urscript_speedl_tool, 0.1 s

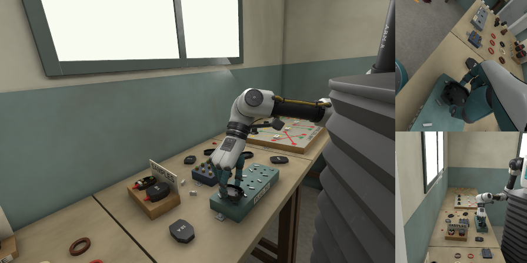R 64 310 449, 0 100 0, -68 0 -73, 27, tips 15 18 124, 15 75 125, 6 45 63, -10 42 56, -22 42 51. Base. Camera 375, -3 30 95, 100 9 0

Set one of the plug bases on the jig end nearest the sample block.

speedl(in_tool([0.001, 0.000, 0.017, 0.00, 0.00, 0.00]), a=5)
rq_move(224)
set_thumb([0.000, 0.000, 0.000])
set_index([0.000, 0.000, 0.000])
set_middle([0.000, 0.000, 0.000])
set_ring([0.000, 0.000, 0.000])
set_little([0.000, 0.000, 0.000])
set_base([0.000, 0.000, 0.00])
